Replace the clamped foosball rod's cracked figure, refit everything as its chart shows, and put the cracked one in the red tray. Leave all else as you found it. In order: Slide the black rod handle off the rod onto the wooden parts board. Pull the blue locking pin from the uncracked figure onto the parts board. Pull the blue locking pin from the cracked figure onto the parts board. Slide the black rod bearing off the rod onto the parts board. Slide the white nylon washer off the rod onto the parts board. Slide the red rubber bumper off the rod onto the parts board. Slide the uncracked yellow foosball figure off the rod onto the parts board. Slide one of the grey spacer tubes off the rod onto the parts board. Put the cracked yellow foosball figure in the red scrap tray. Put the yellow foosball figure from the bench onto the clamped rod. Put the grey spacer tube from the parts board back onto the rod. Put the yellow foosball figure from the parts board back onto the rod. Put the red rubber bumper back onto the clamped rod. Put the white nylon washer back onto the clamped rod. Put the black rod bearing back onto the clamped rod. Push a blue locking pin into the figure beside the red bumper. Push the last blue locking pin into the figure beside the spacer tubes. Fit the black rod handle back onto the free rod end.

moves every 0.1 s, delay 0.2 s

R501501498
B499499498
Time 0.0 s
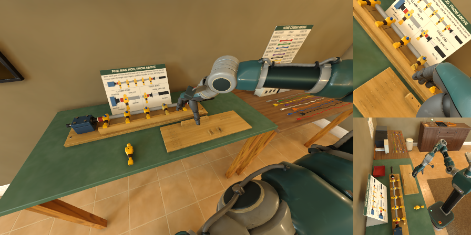C542 R513578343500600500439500579096t515488623i521606624m504606625r487607622l472604602e602521281 E462541

B498494496
B498487494
B498481493
B499475492
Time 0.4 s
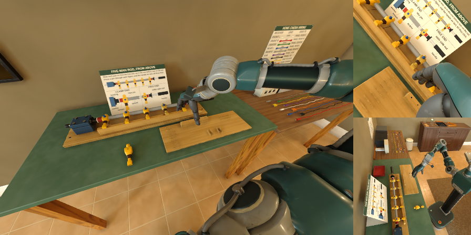C542 R513578343501600500438500579096t515488623i521606624m504606625r487607622l472604602e602521282 E462541

R499500498 B499469491
B499464489
B499460488
B499458487
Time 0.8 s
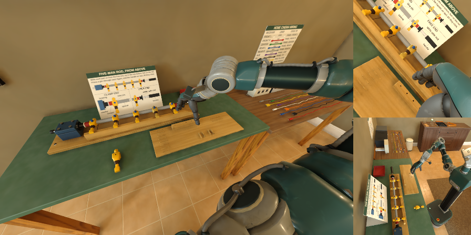C542 R512578344500600500439500579096t515488623i521606624m504606625r487607622l472604602e599521282 E462541

B499456487
B498454486
B498453485
B498453485
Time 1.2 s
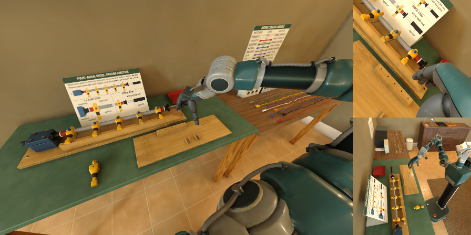C542 R511578344500600500438500579096t515488623i521606624m504606625r487607622l472604602e598521282 E462541

B498455485
B498457486
B498461487
B499464489
